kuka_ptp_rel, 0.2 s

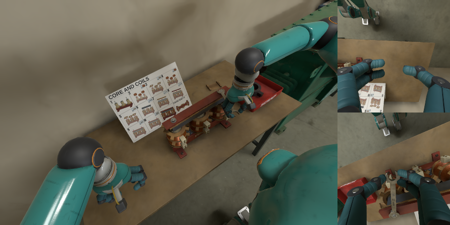R joints 104 54 -67 118 101 -94 17, 383 -84 243, 1 -2 -100, 32 95 -1, 22, tips 0 -25 146, 12 16 145, -12 14 145. L joints 105 111 -77 123 110 -92 -54, 342 389 284, -2 2 -100, 1 100 2, 34, tips 0 26 129, 12 -25 131, -12 -25 130. Torso joints 452. Base. Camera 150 275 755, 60 -22 -77, -51 -84 -16

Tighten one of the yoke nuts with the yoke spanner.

R: PTP_REL {A1 -0.62, A2 1.80, A3 0.55, A4 1.73, A5 0.16, A6 -0.01, A7 -1.52}
R: GRIP(7.7)
L: PTP_REL {A1 0.11, A2 -0.06, A3 0.11, A4 0.22, A5 0.05, A6 -0.11, A7 0.32}
SET_base({forward 0.1, left 0.3, turn_left 0.05})
